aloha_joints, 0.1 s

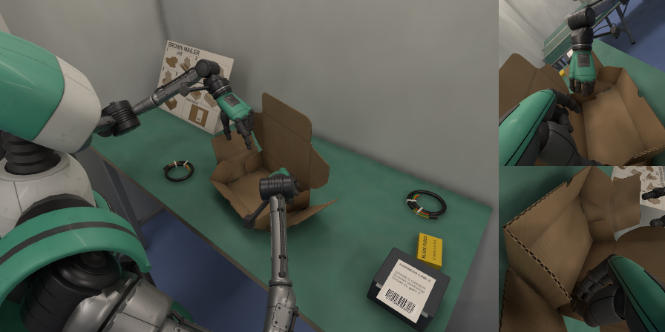R joints 56 46 -49 114 56 -58 -44, 559 -94 59, 60 -11 -79, 10 99 -6, 0, tips 18 39 124, 20 53 125, 4 51 125, -11 39 116, -28 50 109. L joints 71 41 -41 96 96 -83 -37, 526 103 164, 2 -13 -99, -14 98 -13, 54, tips 15 1 125, 15 -94 126, 7 -44 74, -10 -41 66, -21 -39 60. Torso joints 187. Base. Camera 150 -533 668, 42 65 -63, 82 -57 -5
[1.231, 0.714, -0.709, 1.672, 1.676, -1.451, -0.652, 0.57, 0.015, 0.001, 0.125, 0.015, -0.094, 0.126, 0.007, -0.044, 0.074, -0.010, -0.041, 0.066, -0.021, -0.039, 0.060, 0.975, 0.810, -0.864, 1.987, 0.975, -1.010, -0.767, 0.00, 0.018, 0.039, 0.124, 0.020, 0.053, 0.125, 0.004, 0.051, 0.125, -0.011, 0.039, 0.116, -0.028, 0.050, 0.109, 0.187, 0.000, 0.000, 0.000]

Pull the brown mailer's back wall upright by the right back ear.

[1.195, 0.795, -0.599, 1.642, 1.812, -1.498, -0.749, 0.57, 0.015, 0.001, 0.125, 0.015, -0.093, 0.126, 0.007, -0.044, 0.074, -0.010, -0.041, 0.066, -0.021, -0.039, 0.060, 0.972, 0.804, -0.869, 1.963, 0.991, -1.009, -0.776, 0.00, 0.017, 0.054, 0.118, 0.021, 0.046, 0.122, 0.005, 0.046, 0.123, -0.013, 0.048, 0.122, -0.027, 0.050, 0.109, 0.186, 0.000, 0.000, 0.000]
